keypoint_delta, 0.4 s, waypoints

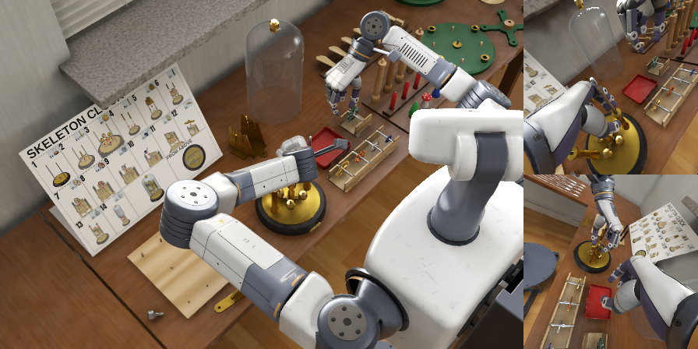R 191 1118 1021, 9 98 -15, -87 0 -50, 18, tips 15 24 124, 15 70 125, 7 43 74, -10 40 66, -21 39 59. L 89 1176 883, 25 96 16, 33 7 -94, 27, tips 15 -25 125, 24 -68 125, 6 -68 125, -10 -40 65, -22 -39 60. Base. Camera 1322, -2 81 59, 100 2 0

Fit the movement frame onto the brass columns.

R500500500504500502496500497t500500500i500499500m500500500r500500500l500500500 L486426467500500500500500500t500500500i500500500m500500500r500500501l501500500
